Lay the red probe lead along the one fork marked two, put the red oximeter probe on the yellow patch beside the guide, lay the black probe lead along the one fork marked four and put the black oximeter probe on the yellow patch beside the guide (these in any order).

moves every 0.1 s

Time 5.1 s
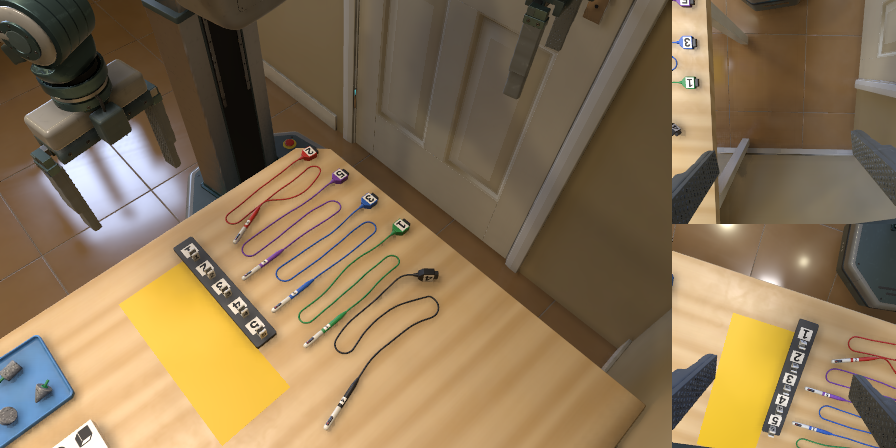C555 R428641363500600500562500578128e352555397 L572627409500600500562500578128e570573494

R500499502 L500499502
Re498510494
Re493524488
Re489537483
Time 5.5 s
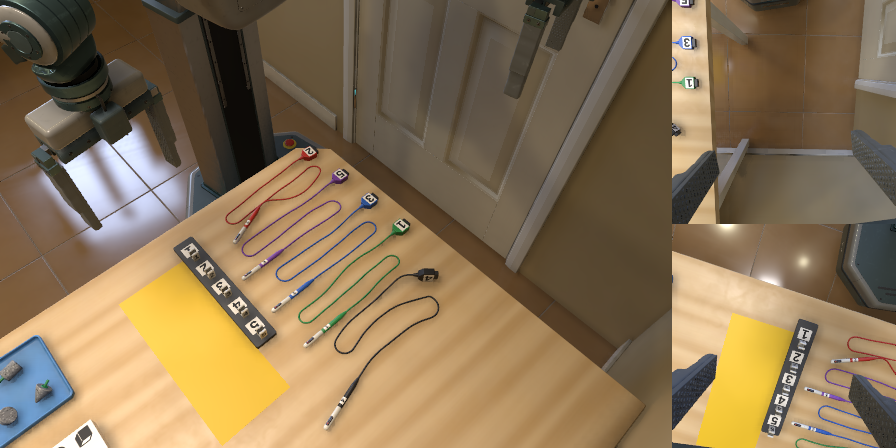C555 R428641363500600500562500578128e351557396 L572627409500600500562500578128e570573493

Re488544481
R499499501e490547480
Re494548479
Re496549479
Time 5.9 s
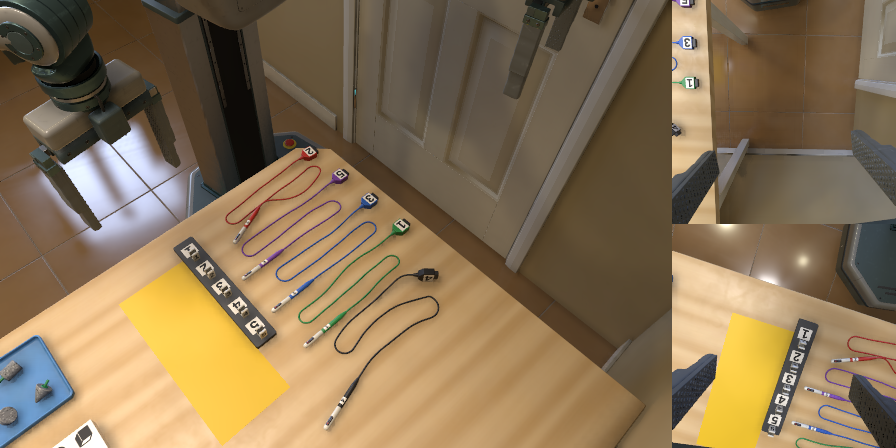C555 R428641363500600500562500578128e347571391 L572627409500600500562500578128e570573493

Re498548480
Re502547480
Re503544482
Re505541483
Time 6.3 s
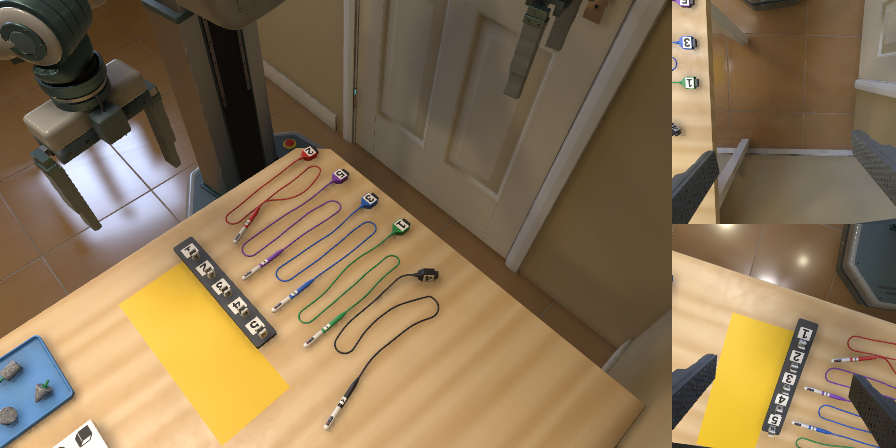C555 R428641363500600500562500578128e346586386 L572627409500600500562500578128e570573494

Re508537484
Re507534486
Re507529488
Re507523490
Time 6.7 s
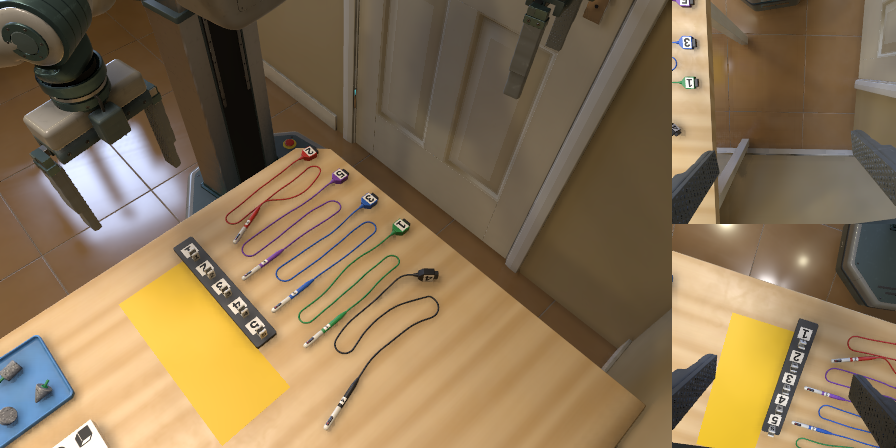C555 R428641363500600500562500578128e348596382 L572627409500600500562500578128e570573494

Re507519491
Re507516492
hold
Re504512494
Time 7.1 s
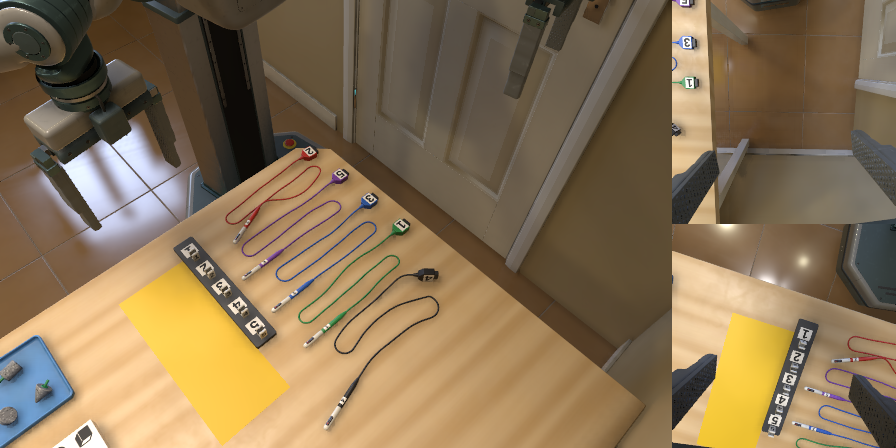C555 R428641363500600500562500578128e349601380 L572627409500600500562500578128e570573494

hold
Re505510494
hold
Re504507495
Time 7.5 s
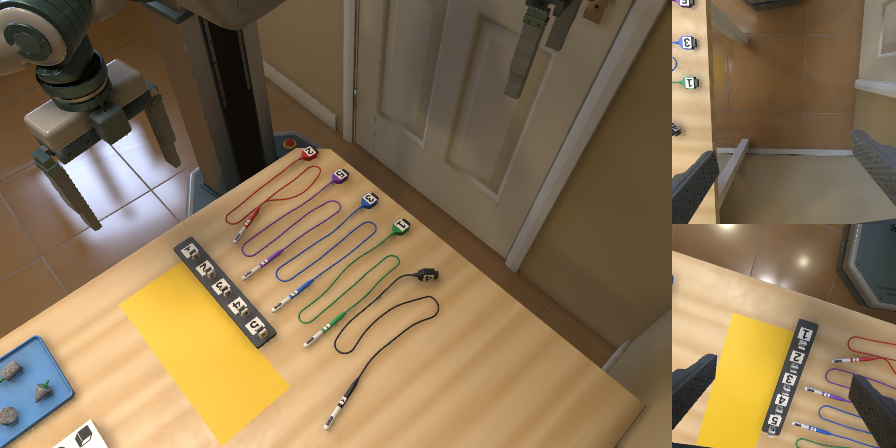C555 R428641363500600500562500578128e350603379 L572627409500600500562500578128e570573494

hold
Re504506496
hold
hold
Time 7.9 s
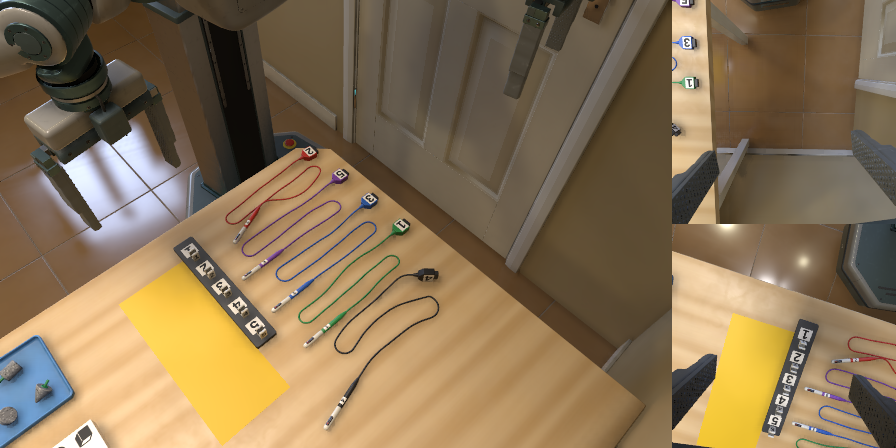C555 R428641363500600500562500578128e350605379 L572627409500600500562500578128e570573494

Re502503497
hold
hold
hold
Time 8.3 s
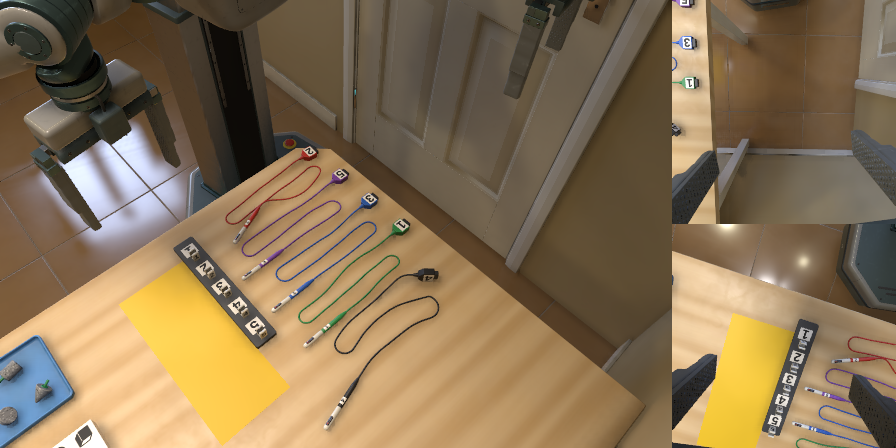C555 R428641363500600500562500578128e351605378 L572627409500600500562500578128e570573493

hold
R505506505500504500460
R511513510500510500460
R521525518500521500460
R528534523499532500460
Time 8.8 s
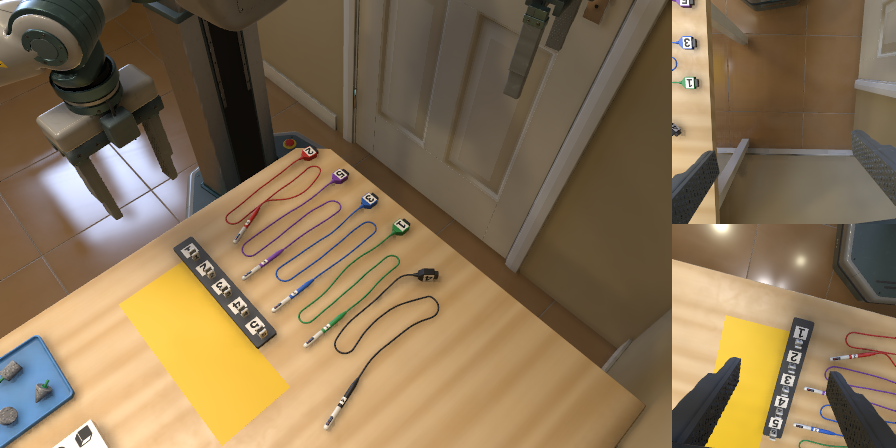C555 R430643365500600500567500574083e352606377 L572627409500600500562500578128e570573493

R532539526499542500460
R533541527500548500474
R532540527500551499500
R532540528500552499500
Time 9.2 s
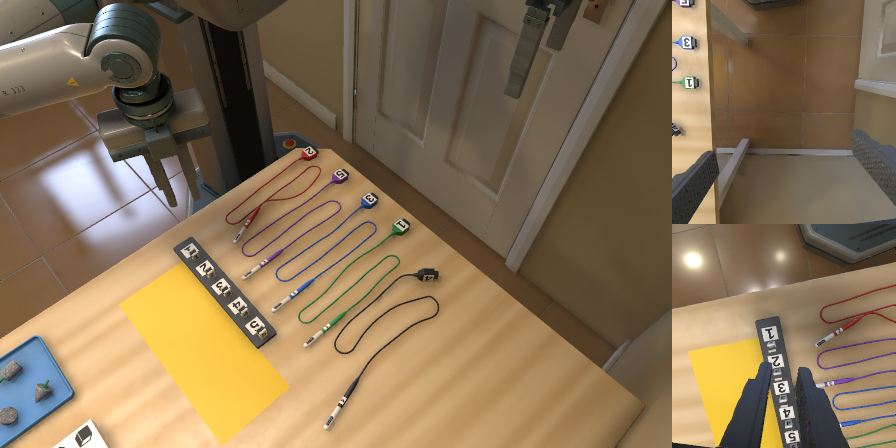C555 R441658373499600500595501531024e359609373 L572627409500600500562500578128e570573493

R532540528500551499500
R532540528500548499500
R530537525500541499500
R526532522500533499500
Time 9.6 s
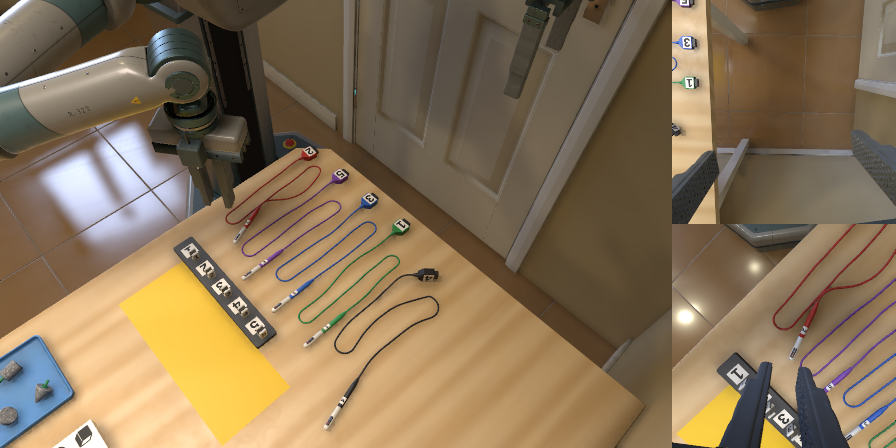C555 R451671382499600500597501478024e369615367 L572627409500600500562500578128e570573493

R519523517500522499500
R513515512500514499500
R508508508
hold
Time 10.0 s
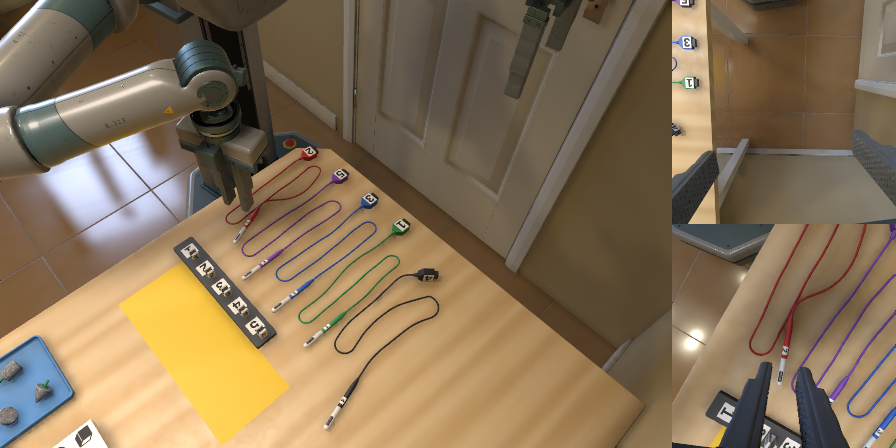C555 R456677386500600500591500458024e375620365 L572627409500600500562500578128e570573493

hold
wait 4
R499498502
hold
hold
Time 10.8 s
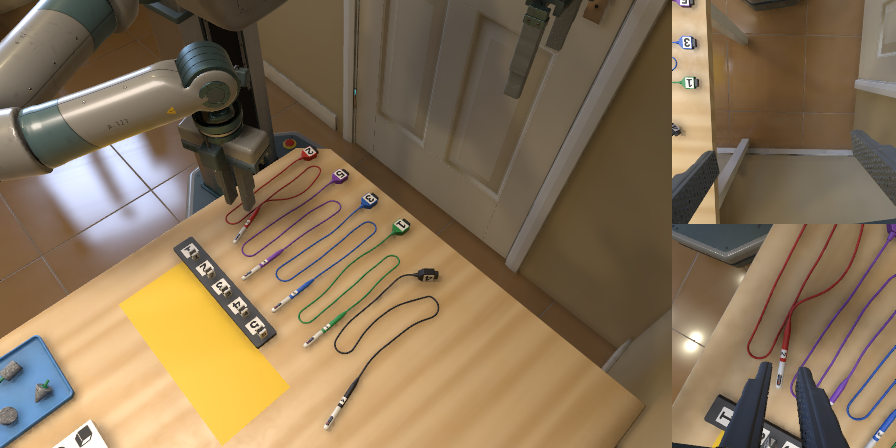C555 R456678387500600500591500458024e375620364 L572627409500600500562500578128e570573493

R500498502
hold
hold
R498508498500500500490
R497518495500501501500
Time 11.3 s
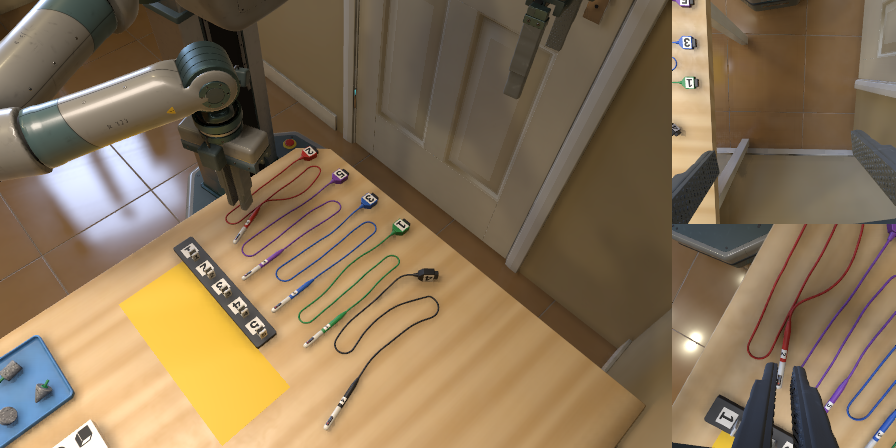C555 R456678387500600500591500458014e375620364 L572627409500600500562500578128e570573493

R495530492e493502503
R495535492
R496533494
R498528497
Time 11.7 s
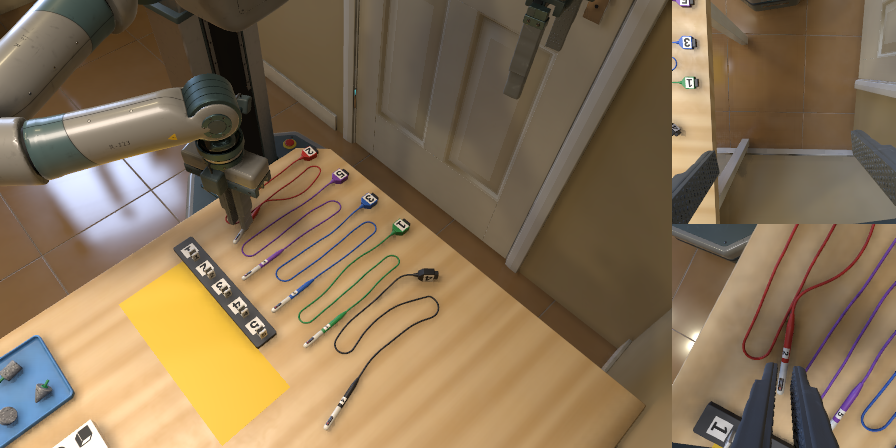C555 R455689384499600500590501457014e373621365 L572627409500600500562500578128e570573493

R499521500
R500515501
R500509501
hold
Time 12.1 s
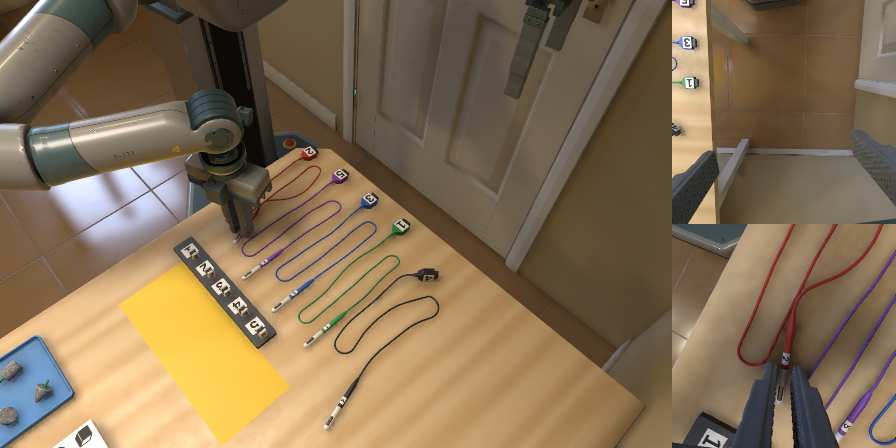C555 R455695383499600500590501457014e372622366 L572627409500600500562500578128e570573493

hold
hold
hold
R500499502500500500486
hold
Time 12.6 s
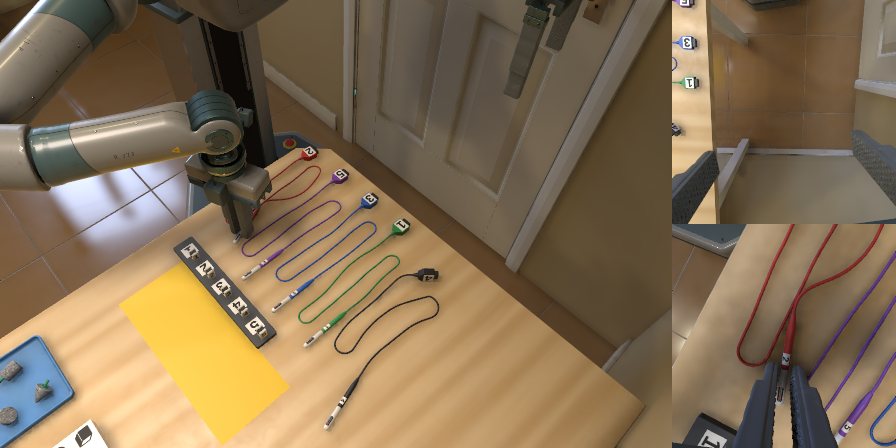C555 R455695383499600500590501457006e372623366 L572627409500600500562500578128e570573493

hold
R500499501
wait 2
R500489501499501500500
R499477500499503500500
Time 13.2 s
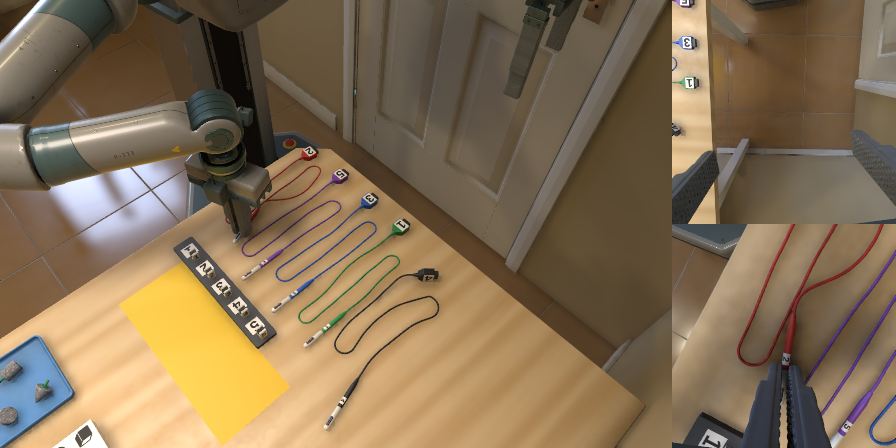C555 R455694383499600500590501457006e372622366 L572627409500600500562500578128e570573493

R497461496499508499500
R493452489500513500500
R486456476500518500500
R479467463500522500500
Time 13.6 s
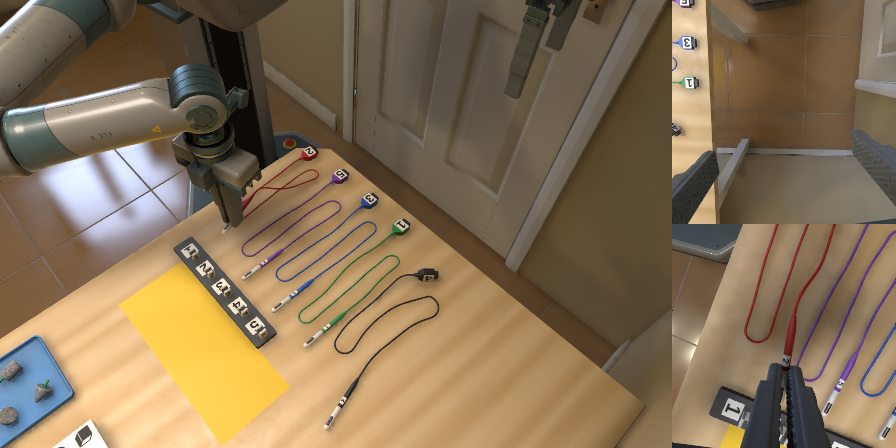C555 R452680379500600500583500444006e370618367 L572627409500600500562500578128e570573493

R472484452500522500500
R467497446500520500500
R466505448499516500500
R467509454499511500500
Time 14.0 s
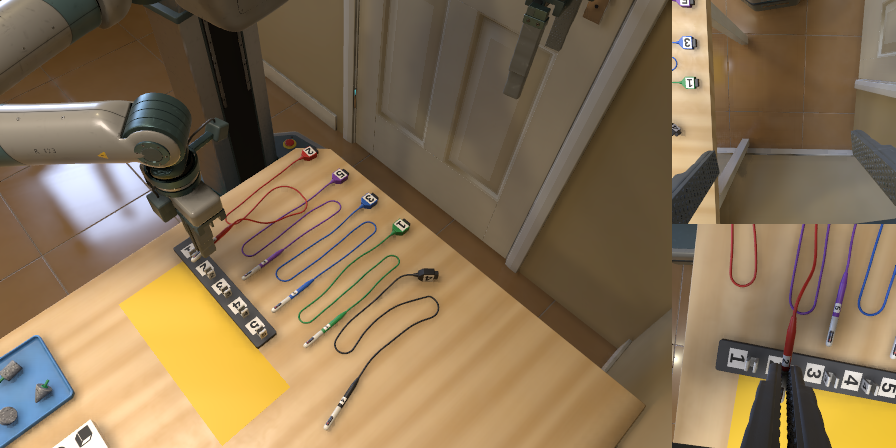C555 R443679362500600501569501427006e360613372 L572627409500600500562500578128e570573493

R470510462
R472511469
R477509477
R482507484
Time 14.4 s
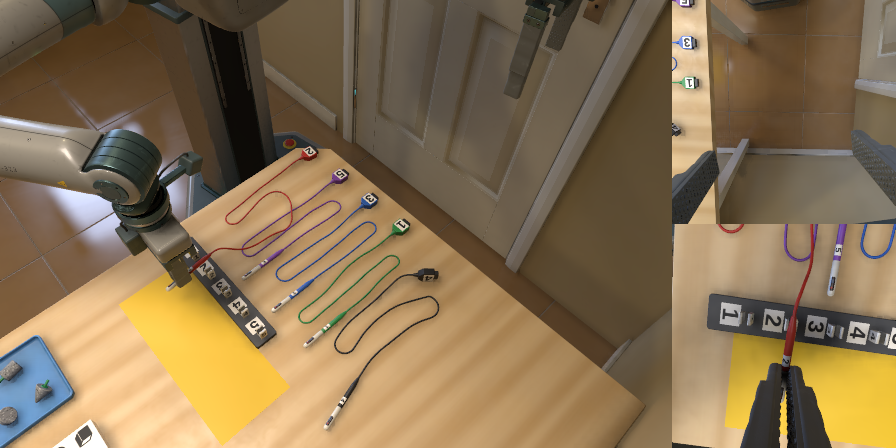C555 R434683351500600500566500425006e354609376 L572627409500600500562500578128e570573493

R490504491
hold
hold
hold
hold
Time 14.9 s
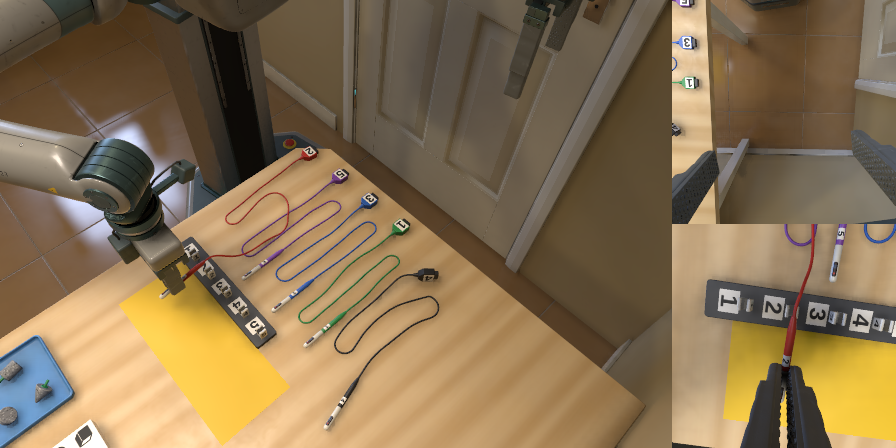C555 R433684350500600500567500425006e352609377 L572627409500600500562500578128e570573493

R498504500497500502500
R496510499495500505500
R495514498493500507500
R495513498493500508500
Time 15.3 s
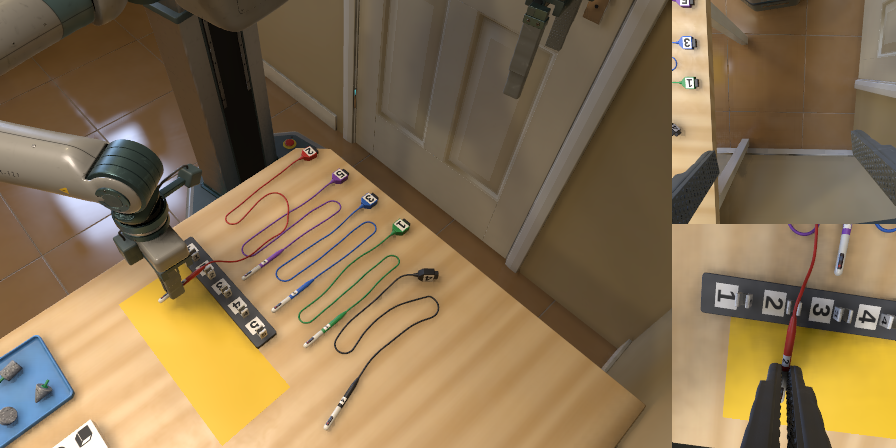C555 R432687349495600495566499425006e353609376 L572627409500600500562500578128e570573493

R496511498493500508500
R497510498494500507500
R496510498495500505500
R495510497
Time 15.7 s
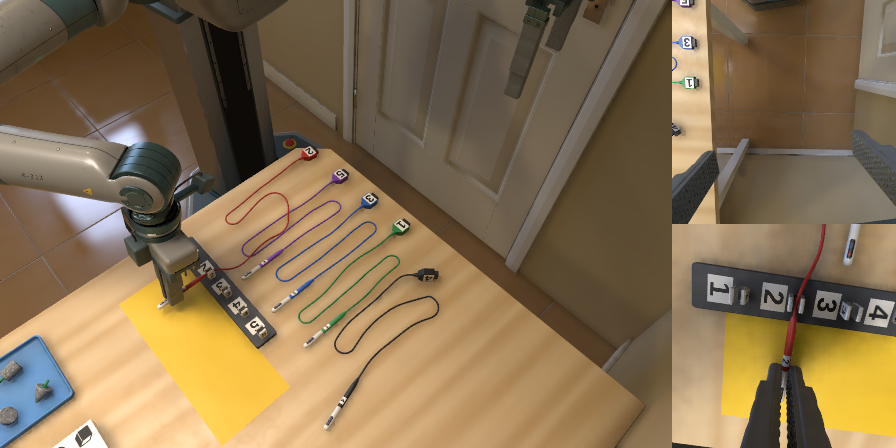C555 R430691348488599488567500425006e356612374 L572627409500600500562500578128e570573493

R493508495
R491506493
R489504491
R488504491500500500500
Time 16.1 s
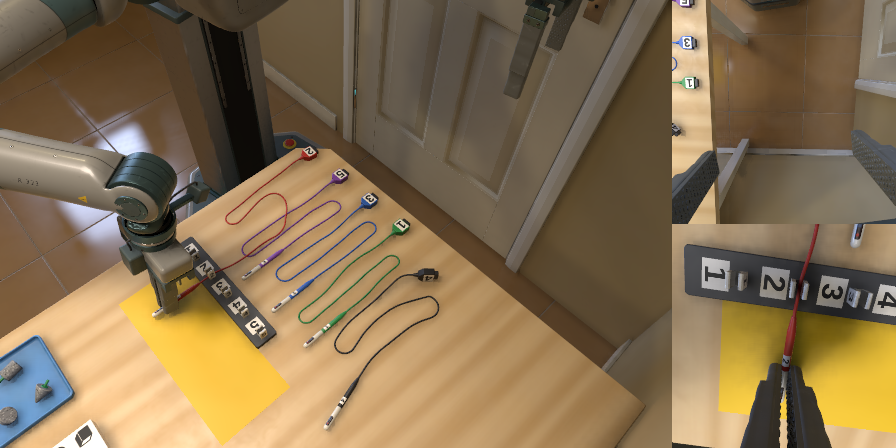C555 R428693345487598488567499425006e355612375 L572627409500600500562500578128e570573493

R489504492
R490503493
hold
hold
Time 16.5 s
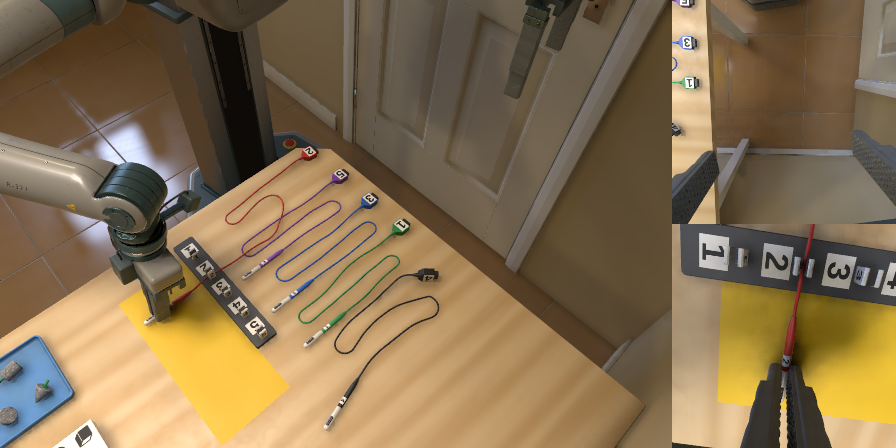C555 R425695343487598488566499425006e354610376 L572627409500600500562500578128e570573493

R499499500
hold
hold
R500499501500500500518
hold
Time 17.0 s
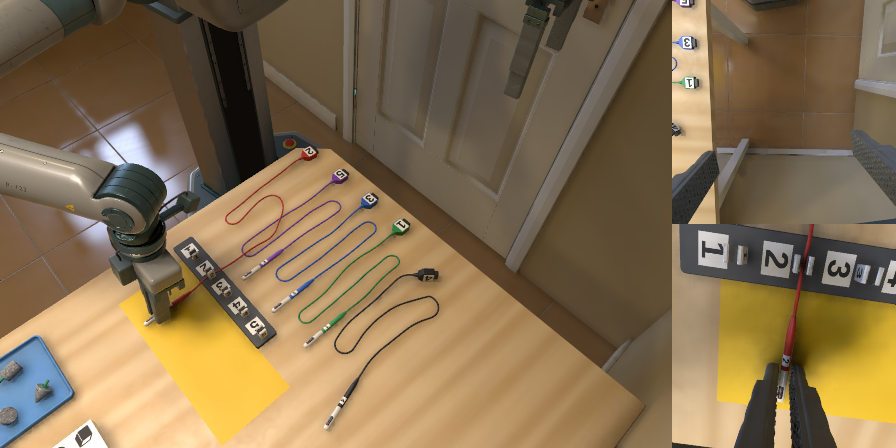C555 R425695342487598488566499425024e354610376 L572627409500600500562500578128e570573493

hold
hold
hold
hold
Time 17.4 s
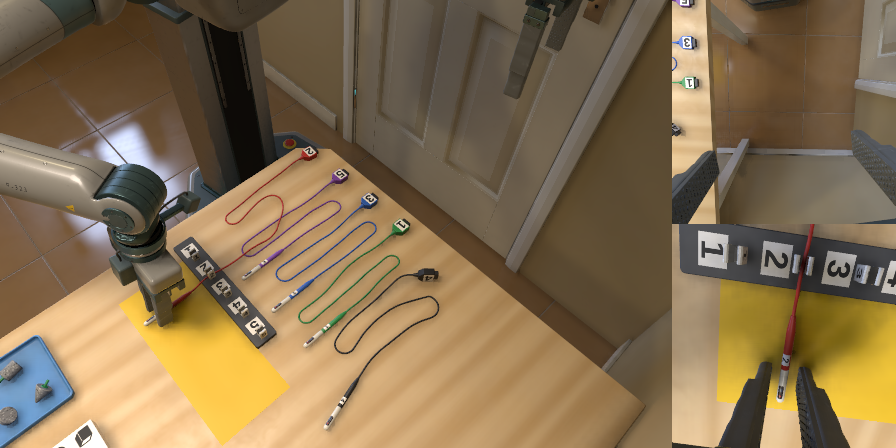C555 R425695342487598488566499425024e354610376 L572627409500600500562500578128e570573493

R500489502501500499500
R501477501502500498500
R507461497502498497500
R516452493503497497500
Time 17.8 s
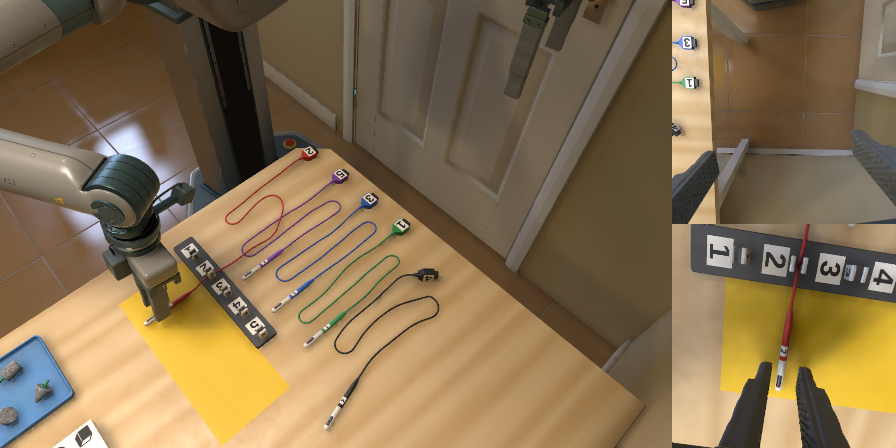C555 R426687342490599490567499426024e353609377 L572627409500600500562500578128e570573493

R532456485503495497500
R547467478503494497500
R558481472503493498500e555525466
R563491469503493498500
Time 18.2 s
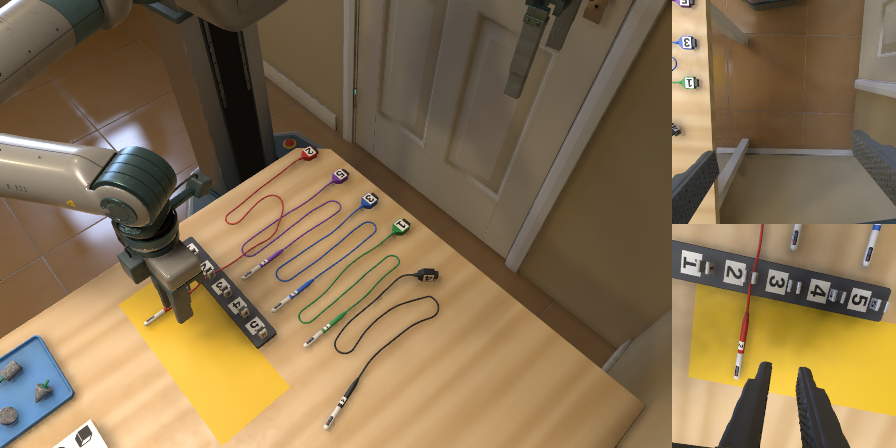C555 R438678336493599493571500430024e363614370 L572627409500600500562500578128e570573493

R565496468502493498500
R565499469502493497500
R565500469502493497500
R565500468502493497500
